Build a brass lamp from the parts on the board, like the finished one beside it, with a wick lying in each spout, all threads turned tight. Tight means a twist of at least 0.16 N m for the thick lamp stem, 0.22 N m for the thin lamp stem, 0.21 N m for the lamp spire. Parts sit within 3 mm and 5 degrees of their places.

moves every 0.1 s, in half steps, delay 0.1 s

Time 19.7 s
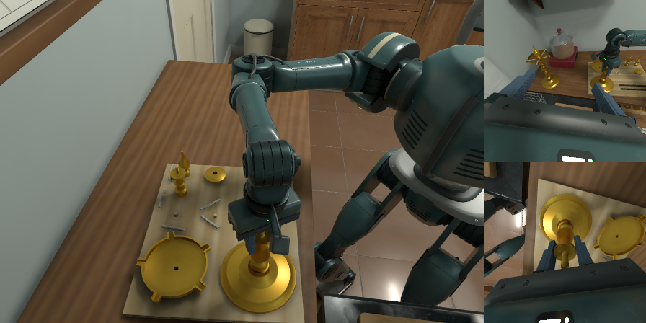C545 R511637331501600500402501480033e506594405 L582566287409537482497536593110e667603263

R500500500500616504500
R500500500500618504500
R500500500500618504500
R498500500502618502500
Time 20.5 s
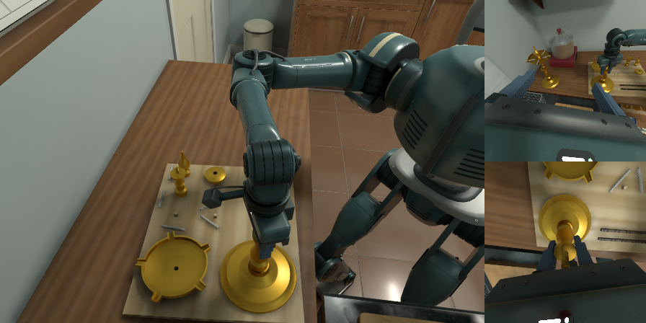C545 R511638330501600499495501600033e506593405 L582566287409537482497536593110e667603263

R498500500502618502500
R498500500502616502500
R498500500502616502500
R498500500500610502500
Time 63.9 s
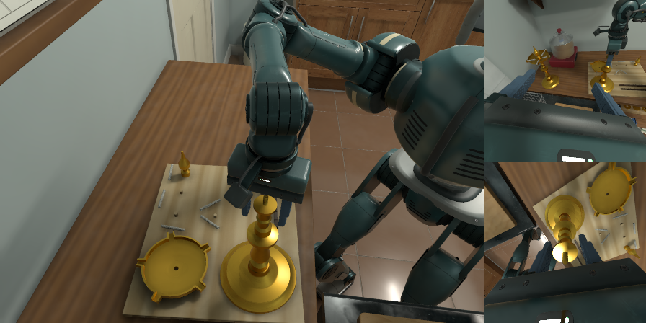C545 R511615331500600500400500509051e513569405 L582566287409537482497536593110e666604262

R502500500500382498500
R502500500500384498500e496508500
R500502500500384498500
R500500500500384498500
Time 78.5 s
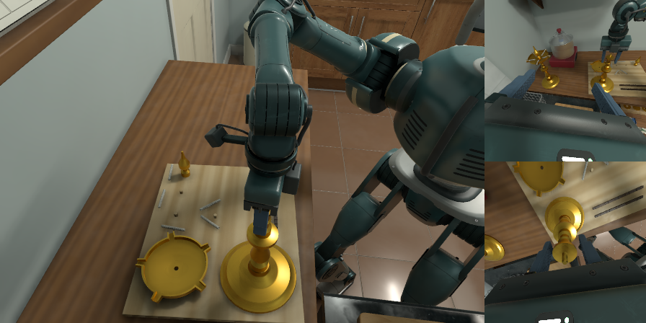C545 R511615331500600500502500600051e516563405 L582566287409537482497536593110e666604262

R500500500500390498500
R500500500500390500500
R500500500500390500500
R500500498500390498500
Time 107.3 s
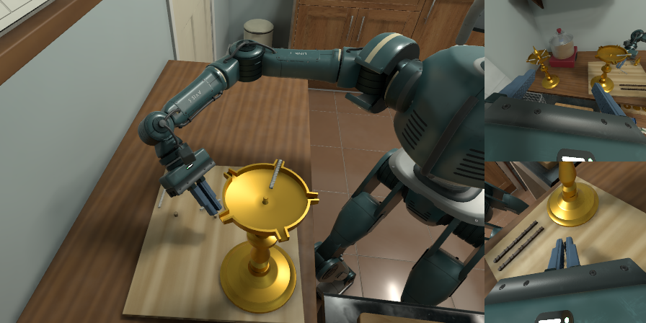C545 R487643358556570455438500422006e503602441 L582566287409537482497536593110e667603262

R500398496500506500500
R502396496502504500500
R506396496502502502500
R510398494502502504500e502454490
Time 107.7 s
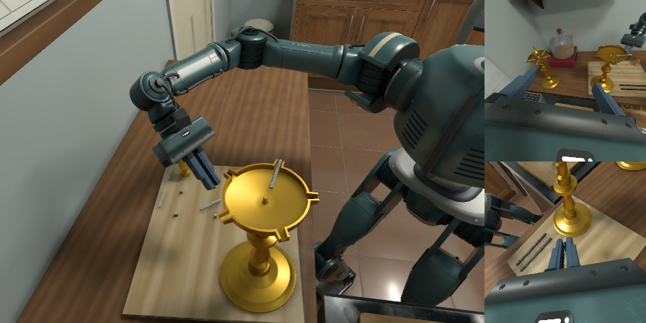C545 R488621357554570454435500424006e503594441 L582566287409537482497536593110e667603263

R514400492504502504500e504452486
R526406488506498506500e506452482
R538412482508492510500
R550430467510490514500
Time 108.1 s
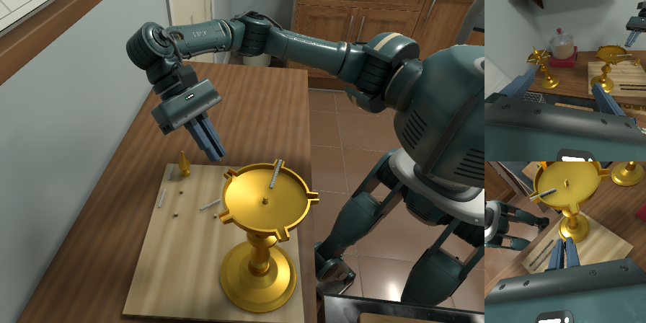C545 R494601355551575458437500423006e505583437 L582566287409537482497536593110e667603263

R557448449512490516500
R549462429510494512500
R535476418508500508500
R521504432504502506500
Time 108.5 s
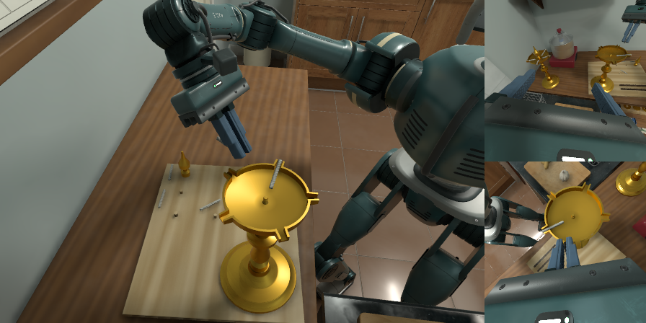C545 R504592341545582466440500420006e507575423 L582566287409537482497536593110e667603262

R511526458502502504500
R502524482
R502510494
hold
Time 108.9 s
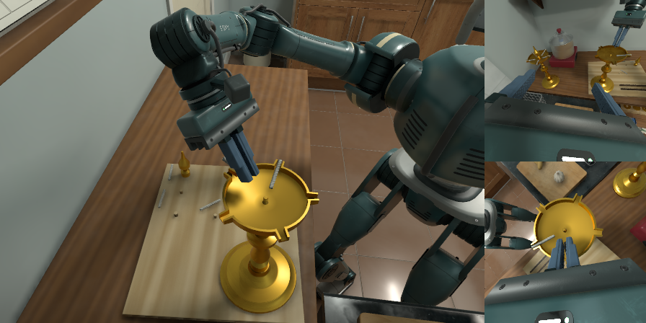C545 R505595335544584467439500421006e507576419 L582566287409537482497536593110e667603263

R500500500
hold
R498508502
R500514502
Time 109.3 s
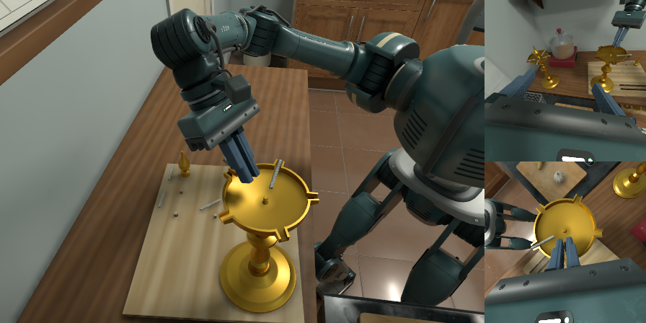C545 R505596335544583466439500421006e507576419 L582566287409537482497536593110e667603262

R500516502e500500508
R500516500
R500514500
R498514500
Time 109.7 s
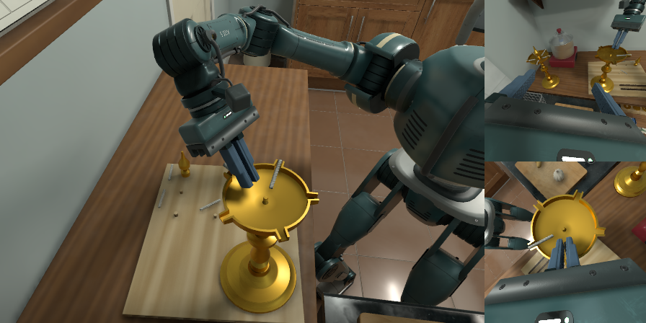C545 R505599335544583466439500421006e506577420 L582566287409537482497536593110e666604262

R498512502
R500510500
hold
hold
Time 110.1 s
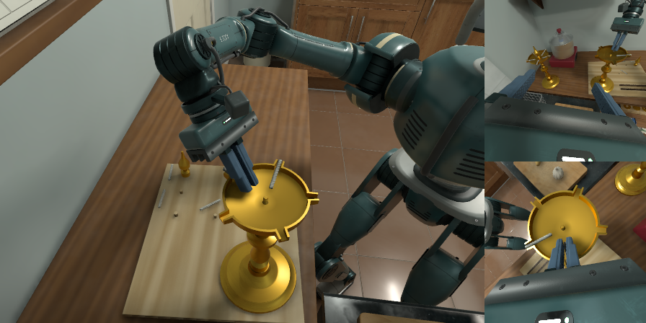C545 R505601335544583466439500421006e506578421 L582566287409537482497536593110e666604262

hold
R502500498
R504500498
hold
hold
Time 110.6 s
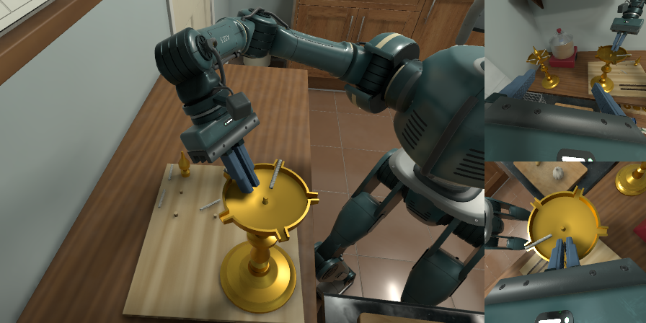C545 R506601335544583466439500421006e506578421 L582566287409537482497536593110e666604262

hold
R498500500500500500510
hold
hold
hold
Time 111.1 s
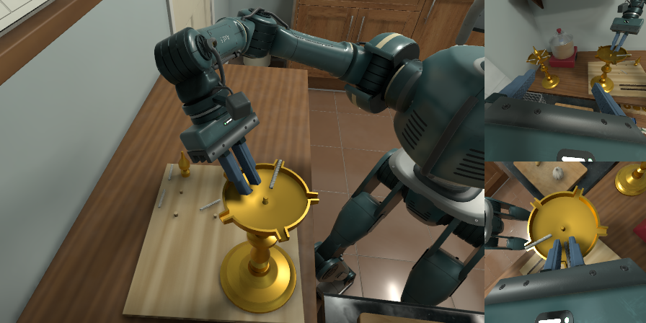C545 R505601335544583466439500421016e506578421 L582566287409537482497536593110e666604262

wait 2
R500486500500500500520
R500470502500502500500
R496456508500510500500
R490456518500522500500
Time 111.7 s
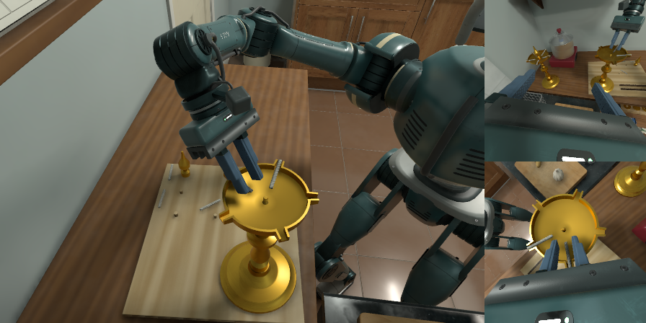C545 R505597335543583466438500422035e507576421 L582566287409537482497536593110e666604262

R476478536500546502500
R465506554502568502500
R461526562500578500500
R463536558498580500500e513512608
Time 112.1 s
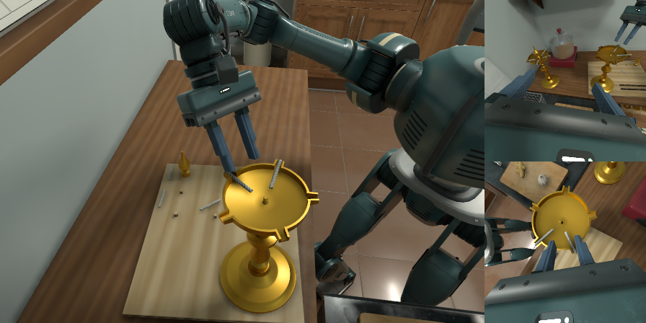C545 R500594344527584453413500450036e507576439 L582566287409537483497536593110e666604262

R467548550498580500500e519514598
R471560544496580500500e519522584
R475576542492578502500e519530574
R477588542490576502500
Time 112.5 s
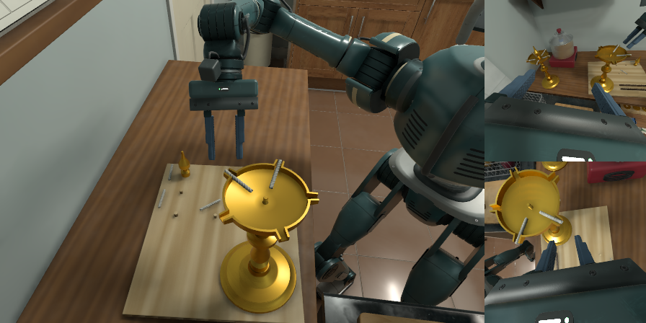C545 R493606354495582443400500507036e511580458 L582566287409537483497536593110e667603263

R481592546490568504500
R481596550490562504500
R481594552492556506500
R483596552492552506500
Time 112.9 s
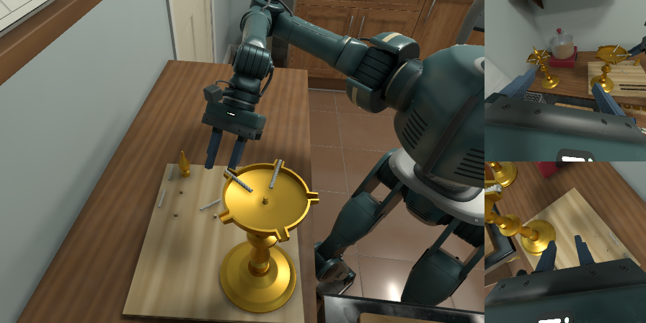C545 R489626364466577446416500554036e515589469 L582566287409537483497536593110e667603263

R485594554492548508500
R485590552494544508500
R490580540496534506500
R494568526498522504500e496510496
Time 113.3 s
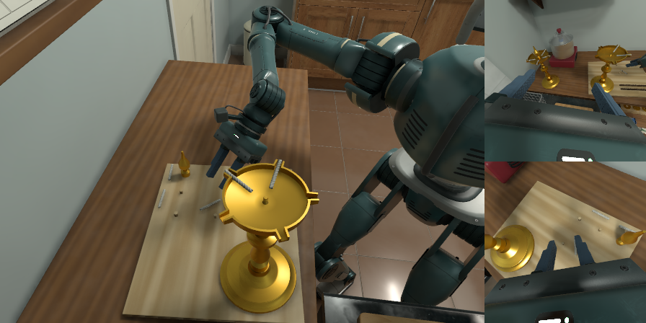C545 R486646375446573458438500579036e516597473 L582566287409537482497536593110e667603263

R496540512
R498512504
R500500500500500500500
R500500500
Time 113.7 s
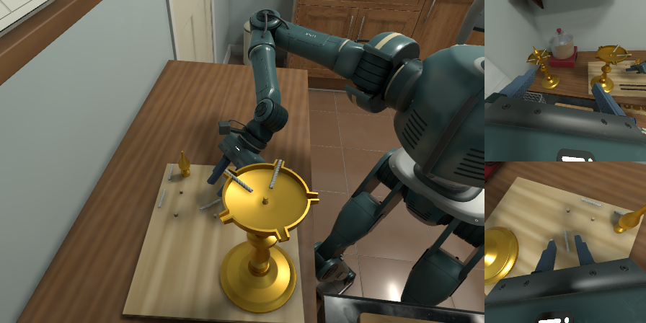C545 R485653378443572461443500582036e516597472 L582566287409537482497536593110e667603263

hold
R498502500500500500485
R492516494
R488532490
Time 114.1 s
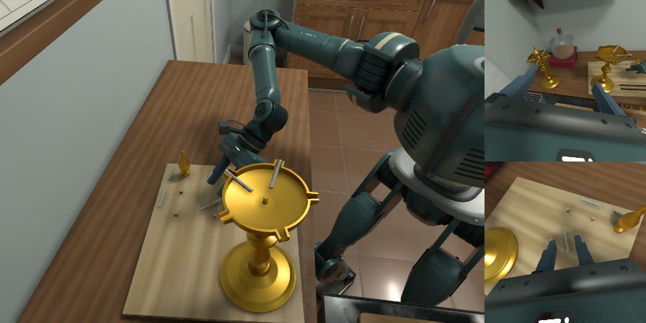C545 R485655377442572461443500582026e515597471 L582566287409537482497536593110e667603263

R490542490
R494540494
R496532498
R498520500
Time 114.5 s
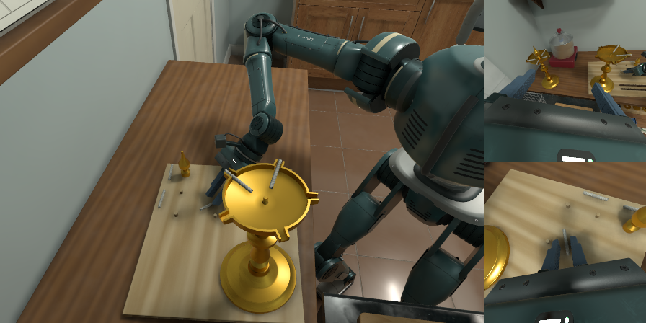C545 R483663376443572461443500582021e513599468 L582566287409537482497536593110e667603263

R500510500
hold
hold
R500500500500500500485
hold
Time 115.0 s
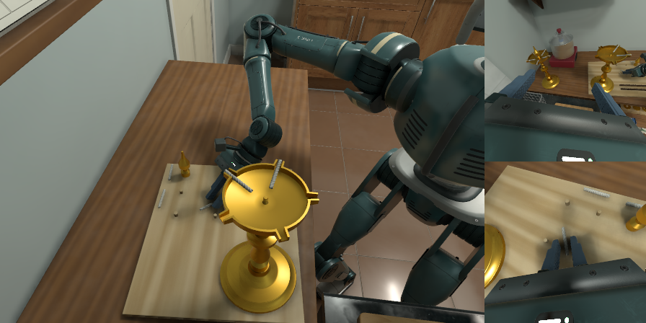C545 R483664376443572461443500583021e513599467 L582566287409537482497536593110e667603263

hold
hold
hold
hold
R500486500
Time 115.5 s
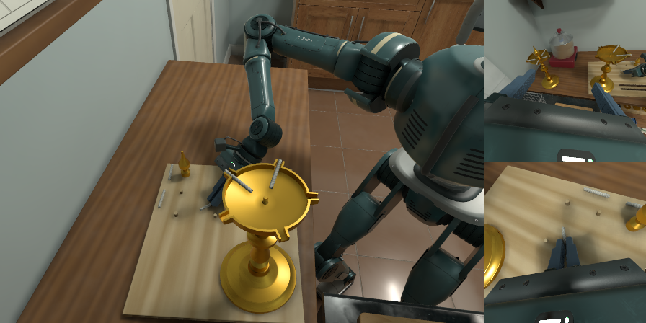C545 R483664376442572461444500583006e513599467 L582566287409537482497536593110e667603263

R500466498
R494440492498494500500
R488422484498486500500
R484408474498478502500
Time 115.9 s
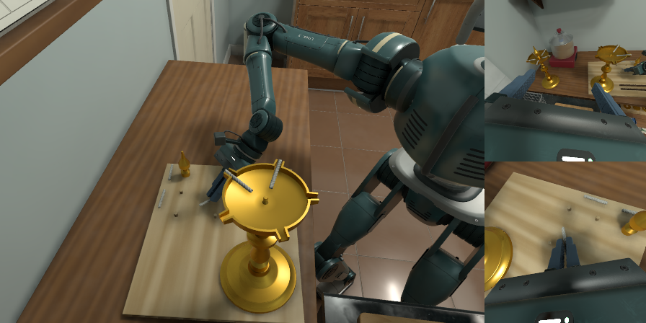C545 R482655374444571458441500581006e515597470 L582566287409537482497536593110e667603263

R482400468498474504500
R484396464498472504500
R486392462498468502500
R492392460496466502500
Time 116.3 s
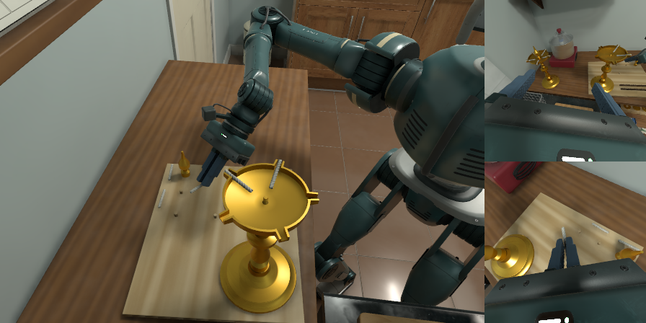C545 R479633368451570447426500568006e515593471 L582566287409537482497536593110e667603263

R499392458494464504500
R509394454494460504500e494468482
R521396450492456504500e492466476
R541404447490450504500
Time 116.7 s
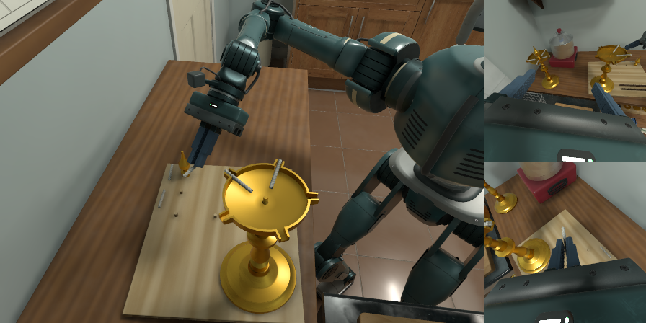C545 R480610358466566433410500545006e514586466 L582566287409537482497536593110e667603263

R559418443488446502500
R575436435488446502500
R583450427488448500500
R583466419490452500500e481480438
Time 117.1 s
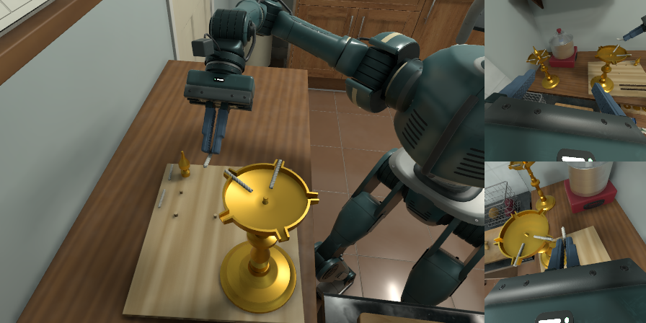C545 R493593345494559420400500507006e510583458 L582566287409537482497536593110e667603263

R579480415492460500500
R573492409496466500500
R565502411498472498500
R549522431498482498500
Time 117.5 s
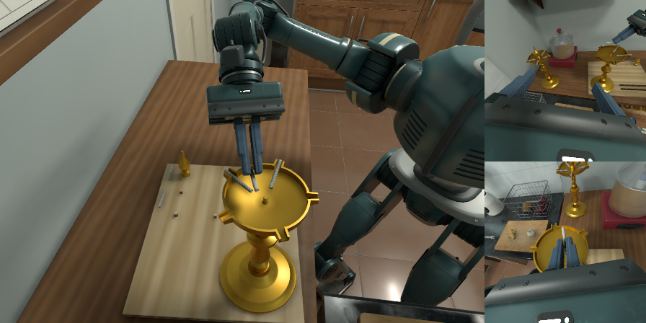C545 R509589327518556419402500478006e506579440 L582566287409537482497536593110e666604262

R529536458498490500500
R512528484
R502510496
hold
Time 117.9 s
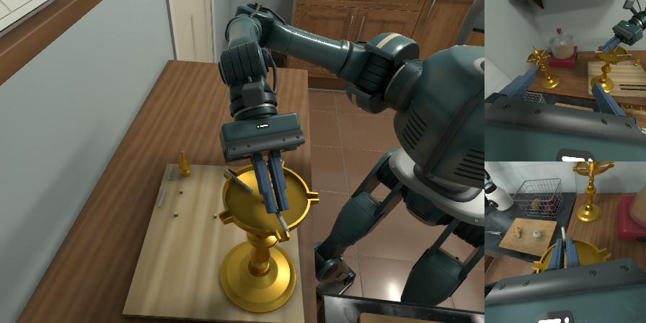C545 R515595319523555420404500472006e505581436 L582566287409537482497536593110e666604262

R500500500
R500502500
R500508502
R500514502
R500516502
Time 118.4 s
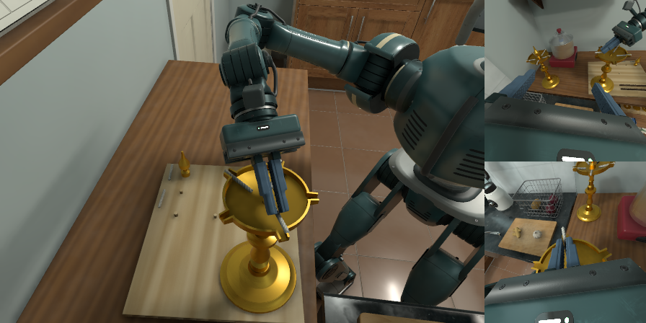C545 R515596319523555420404500472006e505581436 L582566287409537482497536593110e666604262

R500516500
R500514500
R500512500
R500512500
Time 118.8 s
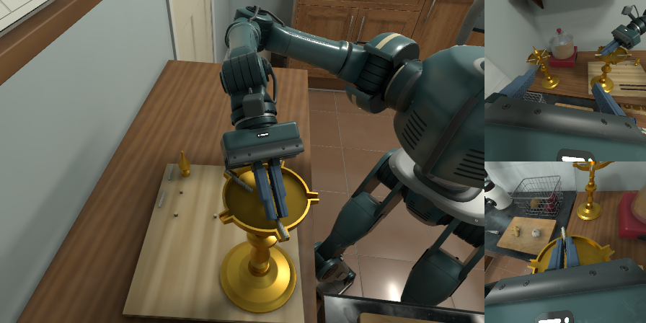C545 R515599319523555420404500472006e505583436 L582566287409537482497536593110e666604262

R500510500
hold
R500502502
hold
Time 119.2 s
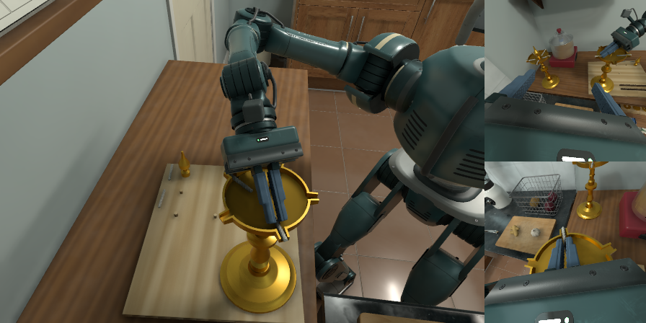C545 R515600319523555420404500472006e505583436 L582566287409537482497536593110e666604262

hold
R500500498500500500510
hold
R500500500
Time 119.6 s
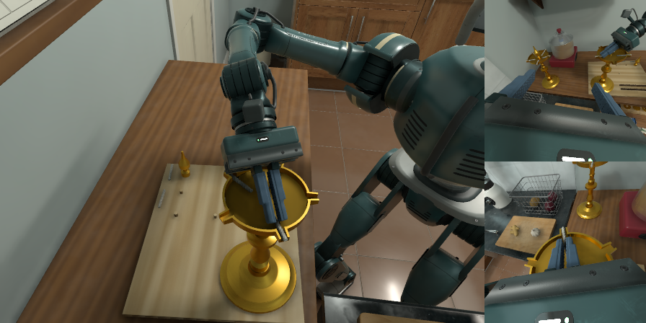C545 R515600319523555420404500472011e505583436 L582566287409537482497536593110e666604262

hold
hold
hold
R500486500500500500520
R498470500e504482498
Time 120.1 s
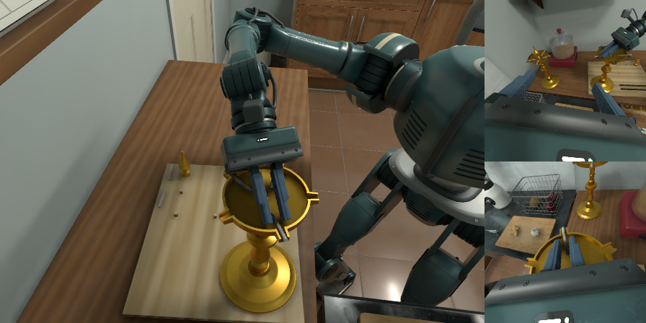C545 R515600319523555420404500472016e505583436 L582566287409537482497536593110e666604262

R494454506
R484450516502502500500
R460462539502508500500
R437480559502512502500
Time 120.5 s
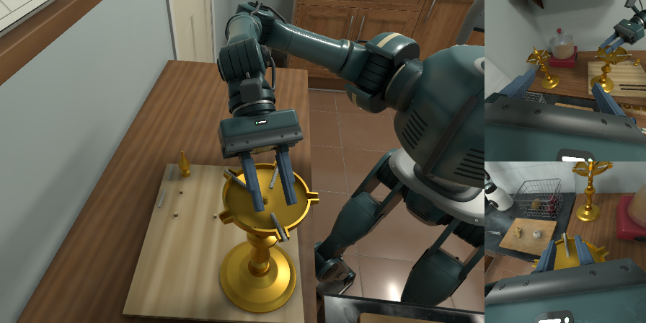C545 R512591321522556420404500473036e506580439 L582566287409537482497536593110e667604263

R423498571504512502500
R419508573506512500500
R419522571506514500500e509516550
R419532569506514500500e509516544
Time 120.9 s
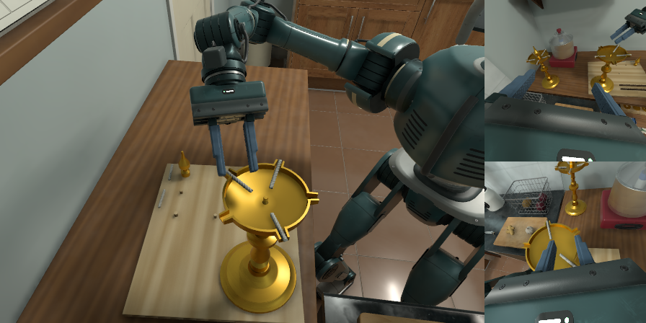C545 R496591337514558420402500482036e508583450 L582566287409537483497536593110e667604262

R421542565508512502500e508518536
R423552559508512502500
R427560555510510500500
R429566553510510500500
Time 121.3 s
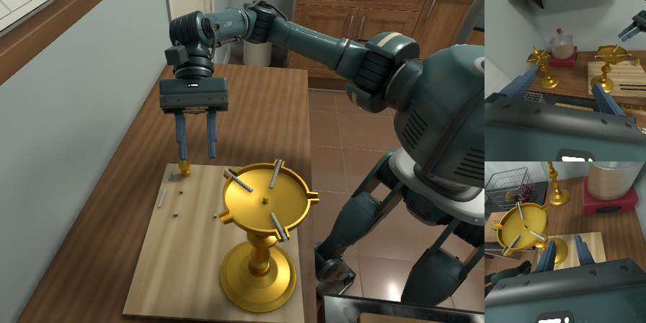C545 R479601350507562422400500492036e509588457 L582566287409537482497536593110e667603263

R433572549510510502500
R437578547512510502500
R441582547514508500500
R447586545516508500500
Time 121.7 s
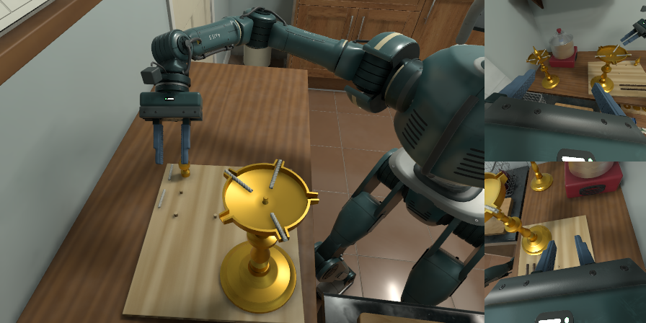C545 R465616361501569427400500499036e509593459 L582566287409537482497536593110e667603263

R451590545518506500500
R457592543518506500500e496512494
R463596542520506500500e494510490
R468596538522506500500e492512484
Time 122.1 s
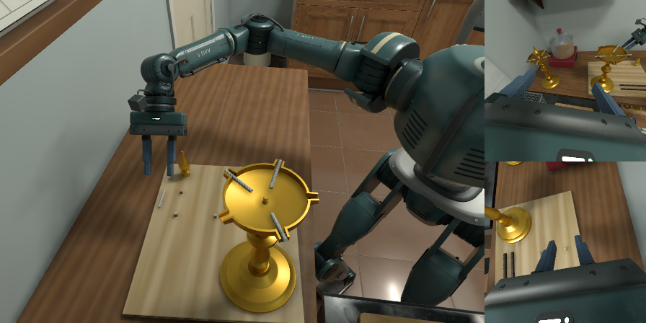C545 R455636370498577437400500503036e508596458 L582566287409537482497536593110e667603263

R478588528518504500500e492514484
R488570518510502500500
R496540508
R498514504502500500500
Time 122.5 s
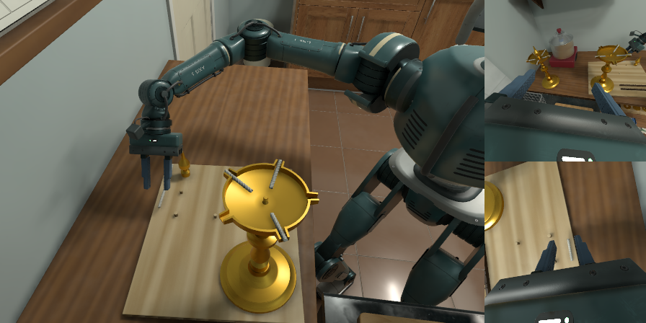C545 R451653376497584445400500506036e507599456 L582566287409537482497536593110e667603262

R500500500
hold
R500502498500500500485
R500516490
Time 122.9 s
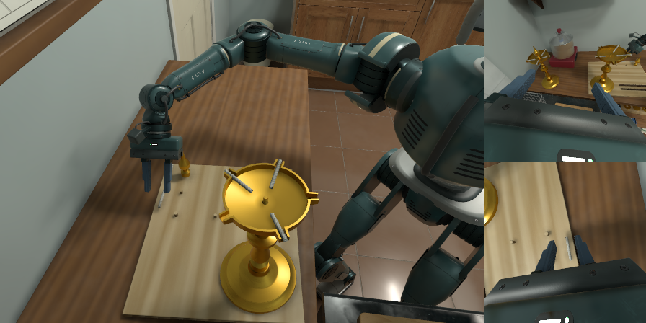C545 R451654376497584446400500506035e507599456 L582566287409537482497536593110e667603262

R500530480
R500540480
R498540488500502500500
R500534496
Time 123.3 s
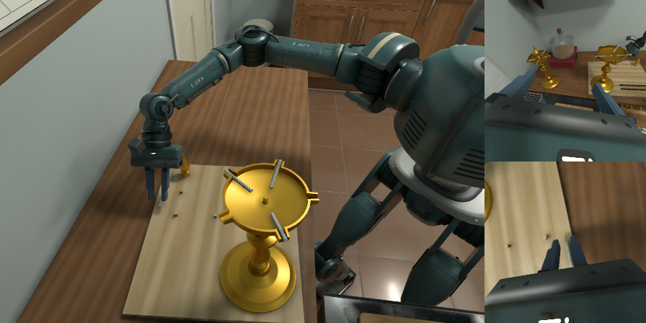C545 R451660372497584446400500506021e506601452 L582566287409537482497536593110e667603262

R500522498
R500510500
hold
hold
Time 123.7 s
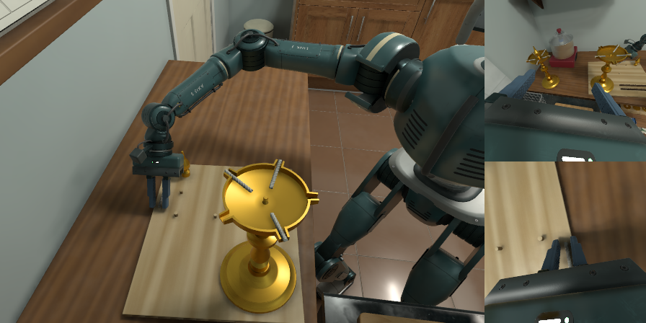C545 R450664372496584446400500506021e506602452 L582566287409537482497536593110e667603263

R500504500500500500485
hold
hold
hold
hold
